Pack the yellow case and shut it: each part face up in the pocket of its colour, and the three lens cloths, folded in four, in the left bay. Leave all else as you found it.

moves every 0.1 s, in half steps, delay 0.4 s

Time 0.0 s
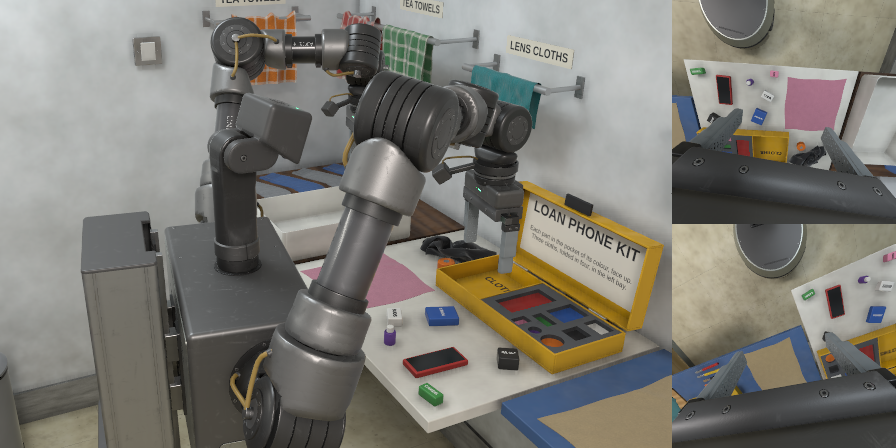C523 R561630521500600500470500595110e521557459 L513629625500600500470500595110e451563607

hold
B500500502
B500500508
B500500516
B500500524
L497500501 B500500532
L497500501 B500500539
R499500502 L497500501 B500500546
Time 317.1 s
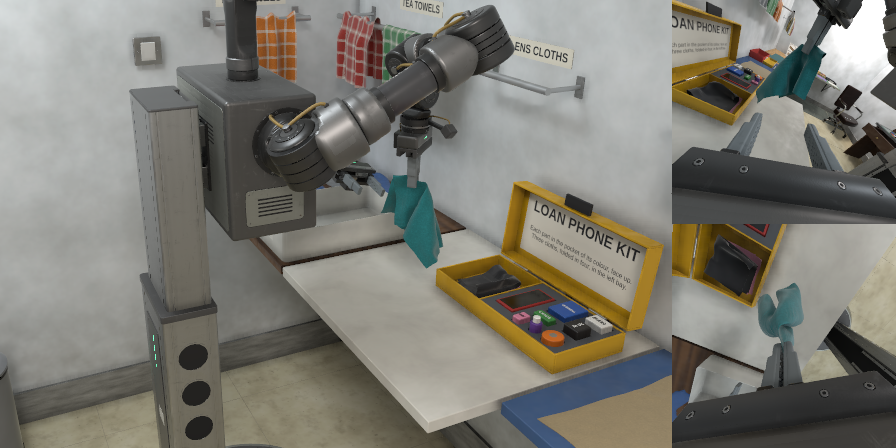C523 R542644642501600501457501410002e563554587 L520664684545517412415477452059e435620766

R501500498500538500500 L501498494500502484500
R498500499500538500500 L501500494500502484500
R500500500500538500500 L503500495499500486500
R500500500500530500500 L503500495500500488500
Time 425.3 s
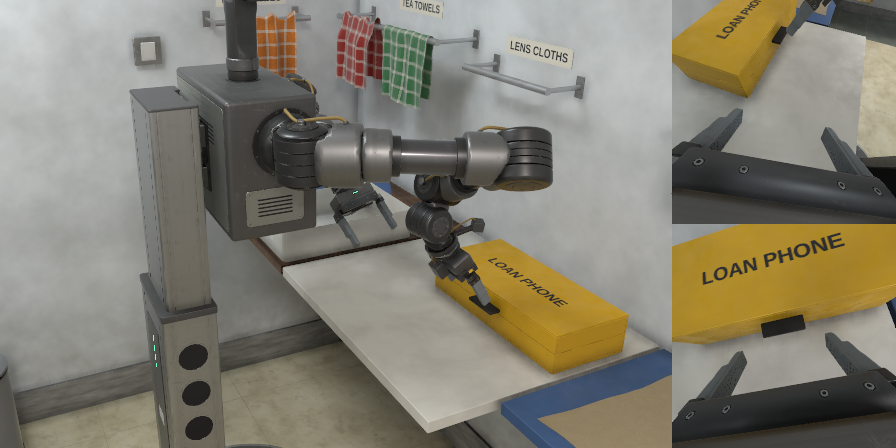C523 R572689606547585525546501411110e580597554 L523684663552568448422512438110e467619758

R479454484491500520500 L497472510503500506500
R485466489495500513500 L498480508
R492484493496500507500 L498492503501500503500
hold
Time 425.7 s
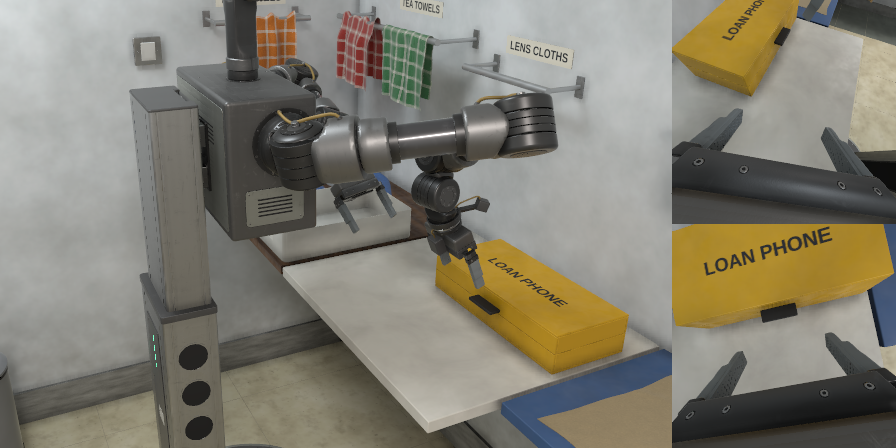C523 R567677601533593517546500411110e578581550 L523677666548572449422508438110e469608759

L502500501
hold
hold
hold
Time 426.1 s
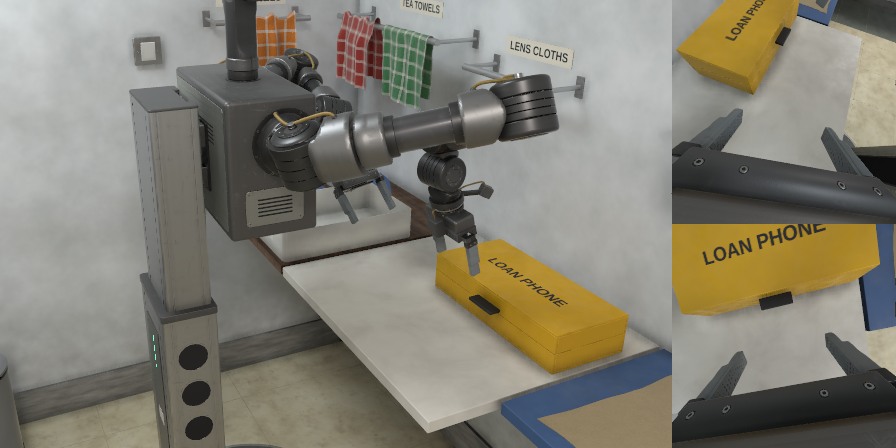C523 R563670599523596513546501411110e576574546 L522673668546574450422507438110e469602759

hold
hold
hold
hold
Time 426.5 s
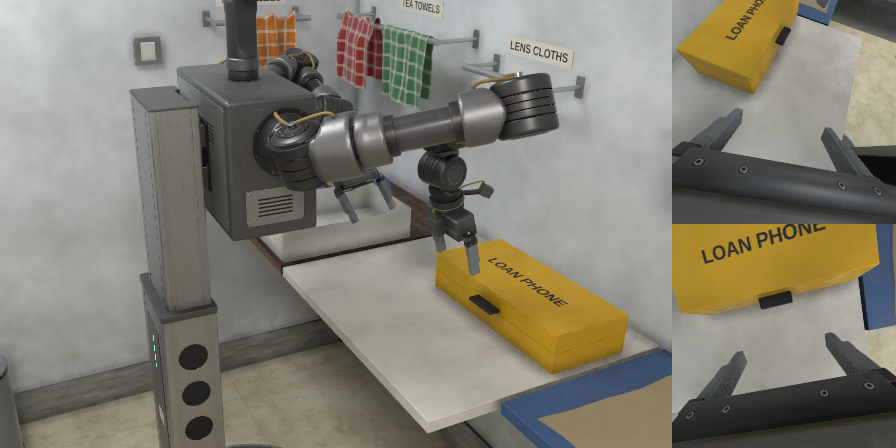C523 R563670599523597512546500411110e576574546 L522673668545574450422506438110e470602759

hold
hold
R500498500
hold
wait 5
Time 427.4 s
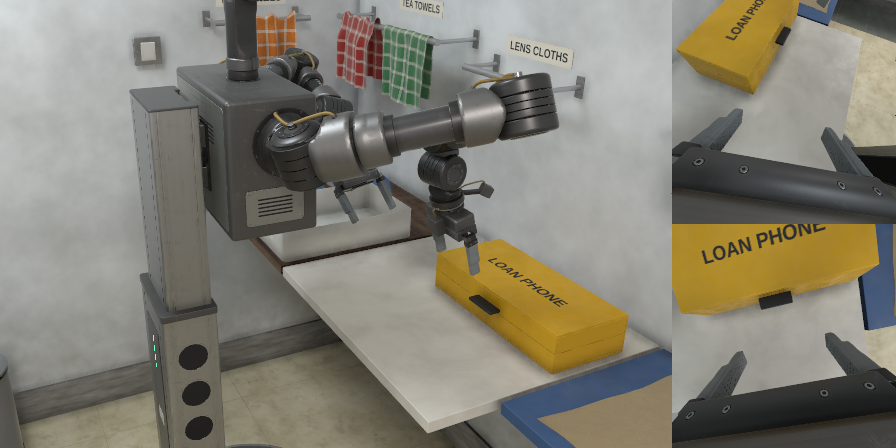C523 R563670599523597512546501411110e576574546 L522673668545574450422506438110e470602759

hold
hold
hold
hold
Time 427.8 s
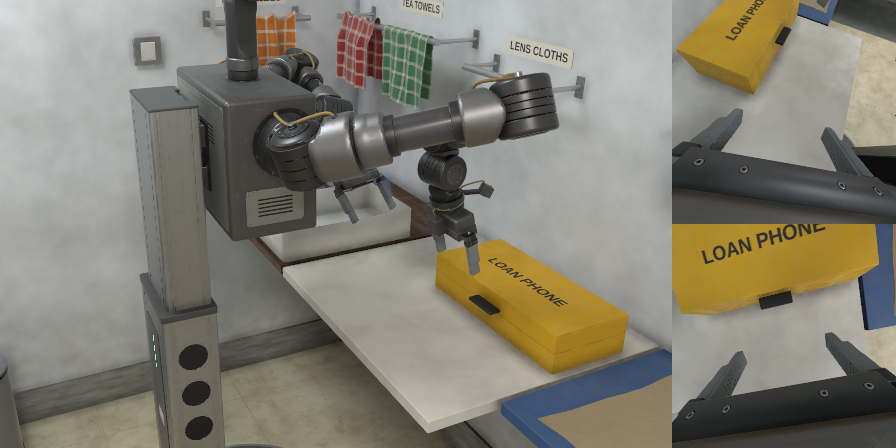C523 R563670599523597512546501411110e576574546 L522673668545574450422506438110e470602759

done
